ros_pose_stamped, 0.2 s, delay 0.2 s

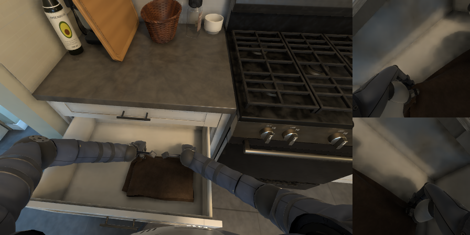R 451 -64 553, -14 2 -99, 98 -14 -14, 0, tips 14 35 124, 22 50 126, 2 49 126, -12 47 122, -28 49 110. L 481 157 553, -14 2 -99, -98 14 14, 1, tips 22 -36 125, 22 -54 127, 5 -50 124, -13 -47 121, -28 -49 109. Base. Camera 123 -4 1396, 58 -3 -81, -5 -100 0
right_pose: {position: {x: 0.4510, y: -0.0642, z: 0.5526}, orientation: {x: -0.752, y: -0.655, z: 0.046, w: 0.051}}
right_gripper: {position: 0.0000}
right_thumb: {thumb_x: 0.0144, thumb_y: 0.0355, thumb_z: 0.1241}
right_index: {index_x: 0.0217, index_y: 0.0502, index_z: 0.1256}
right_middle: {middle_x: 0.0017, middle_y: 0.0486, middle_z: 0.1265}
right_ring: {ring_x: -0.0122, ring_y: 0.0467, ring_z: 0.1216}
right_little: {little_x: -0.0280, little_y: 0.0488, little_z: 0.1096}
left_pose: {position: {x: 0.4811, y: 0.1574, z: 0.5531}, orientation: {x: 0.655, y: -0.753, z: -0.051, w: 0.046}}
left_gripper: {position: 0.0007}
left_thumb: {thumb_x: 0.0223, thumb_y: -0.0360, thumb_z: 0.1249}
left_index: {index_x: 0.0216, index_y: -0.0536, index_z: 0.1266}
left_middle: {middle_x: 0.0050, middle_y: -0.0498, middle_z: 0.1241}
left_ring: {ring_x: -0.0127, ring_y: -0.0472, ring_z: 0.1214}
left_little: {little_x: -0.0275, little_y: -0.0488, little_z: 0.1093}
base: {forward: 0.0000, left: 0.0000, turn_left: 0.000}

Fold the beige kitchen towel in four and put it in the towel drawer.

right_pose: {position: {x: 0.4563, y: -0.0649, z: 0.5525}, orientation: {x: -0.752, y: -0.655, z: 0.047, w: 0.051}}
right_gripper: {position: 0.0102}
right_thumb: {thumb_x: 0.0150, thumb_y: 0.0307, thumb_z: 0.1240}
right_index: {index_x: 0.0209, index_y: 0.0625, index_z: 0.1262}
right_middle: {middle_x: 0.0032, middle_y: 0.0618, middle_z: 0.1263}
right_ring: {ring_x: -0.0133, ring_y: 0.0652, ring_z: 0.1221}
right_little: {little_x: -0.0281, little_y: 0.0666, little_z: 0.1101}
left_pose: {position: {x: 0.4862, y: 0.1590, z: 0.5529}, orientation: {x: 0.659, y: -0.749, z: -0.053, w: 0.044}}
left_gripper: {position: 0.0109}
left_thumb: {thumb_x: 0.0152, thumb_y: -0.0311, thumb_z: 0.1243}
left_index: {index_x: 0.0215, index_y: -0.0639, index_z: 0.1262}
left_middle: {middle_x: 0.0043, middle_y: -0.0623, middle_z: 0.1248}
left_ring: {ring_x: -0.0127, ring_y: -0.0623, ring_z: 0.1220}
left_little: {little_x: -0.0291, little_y: -0.0669, little_z: 0.1099}
base: {forward: 0.0000, left: 0.0000, turn_left: -0.001}
